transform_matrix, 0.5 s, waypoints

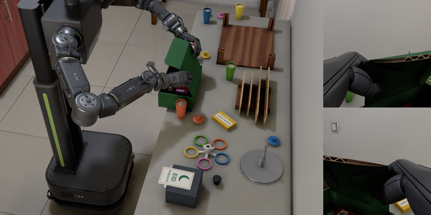R 539 -100 156, 30 70 -65, 91 -1 41, 2, tips 12 34 103, 19 49 104, 4 48 104, -10 48 102, -23 47 92. L 551 57 160, 20 -74 -64, -90 11 -41, 2, tips 11 -32 103, 18 -47 105, 4 -47 104, -10 -46 103, -23 -45 92. Base. Camera 664 -1465 1257, -12 72 -68, 99 16 0
right matrix: -0.280 0.912 0.300 0.539 0.713 -0.012 0.701 -0.100 0.643 0.410 -0.647 0.156; gripper: 0.002; thumb: 0.012 0.034 0.103; index: 0.019 0.049 0.104; middle: 0.004 0.048 0.104; ring: -0.010 0.048 0.102; little: -0.023 0.047 0.092
left matrix: -0.378 -0.904 0.200 0.551 -0.663 0.113 -0.740 0.057 0.646 -0.412 -0.642 0.160; gripper: 0.002; thumb: 0.011 -0.032 0.103; index: 0.018 -0.047 0.105; middle: 0.004 -0.047 0.104; ring: -0.010 -0.046 0.103; little: -0.023 -0.045 0.092
base: 0.000 0.000 0.000

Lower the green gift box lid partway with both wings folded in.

right matrix: -0.326 0.859 0.395 0.531 0.706 -0.056 0.706 -0.098 0.628 0.509 -0.588 0.134; gripper: 0.000; thumb: 0.011 0.046 0.097; index: 0.017 0.039 0.100; middle: 0.003 0.044 0.102; ring: -0.010 0.044 0.100
left matrix: -0.430 -0.860 0.274 0.543 -0.648 0.083 -0.757 0.059 0.629 -0.503 -0.593 0.138; gripper: 0.000; thumb: 0.010 -0.050 0.096; index: 0.017 -0.037 0.101; middle: 0.004 -0.043 0.103; ring: -0.010 -0.040 0.101
